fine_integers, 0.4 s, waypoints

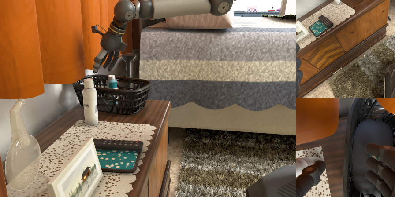R 577 -644 196, 25 -40 -88, -80 -60 4, 60, tips 0 -39 145, 23 37 146, 0 38 147, -23 37 146. L 364 61 254, 34 -77 -55, -92 -17 -35, 126, tips 0 76 145, 23 -74 147, 0 -74 147, -23 -74 147. Camera 1036 353 414, -54 -79 -31, -83 56 0
57674,-64367,19580,25322,-12609,6072,6011,0,-3937,14511,2303,3746,14621,0,3844,14673,-2303,3743,14643,36413,6121,25385,17611,-17711,12664,12610,0,7575,14485,2303,-7410,14652,0,-7410,14652,-2303,-7410,14652

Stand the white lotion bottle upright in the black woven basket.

65781,-57428,21200,25427,-11801,7354,6038,0,-3945,14523,2303,3728,14627,0,3822,14676,-2303,3778,14647,36407,6152,25386,17602,-17707,12685,12610,0,7575,14485,2303,-7410,14652,0,-7410,14652,-2303,-7410,14652
